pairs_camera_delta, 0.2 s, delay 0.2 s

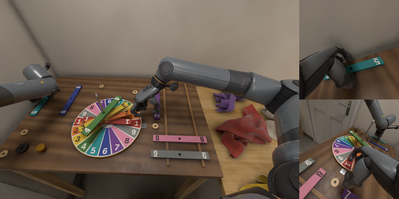R -16 65 564, 6 86 50, -99 10 -5, 25, tips 17 18 108, 26 75 109, 6 44 75, -13 40 67. L -562 -10 705, -1 47 88, 99 -14 8, 24, tips 17 -19 108, 26 -74 109, 6 -43 74, -13 -40 66. Base. Camera 525, 0 -69 -72

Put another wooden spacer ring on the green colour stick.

R: position x=+45 y=+37 z=+19 rotation rx=-1.2 ry=-10.6 rz=-12.6 grip=-1 thumb thumb_x=+0 thumb_y=+0 thumb_z=+0 index index_x=+0 index_y=+0 index_z=+0 middle middle_x=+0 middle_y=+0 middle_z=+0 ring ring_x=+0 ring_y=+0 ring_z=+0 | L: position x=+0 y=+0 z=+0 grip=+1 thumb thumb_x=+0 thumb_y=+0 thumb_z=+0 index index_x=-1 index_y=-1 index_z=+0 middle middle_x=+0 middle_y=+0 middle_z=-1 ring ring_x=+0 ring_y=+0 ring_z=+0 | base forward=+0 left=+0 turn_left=+0.0
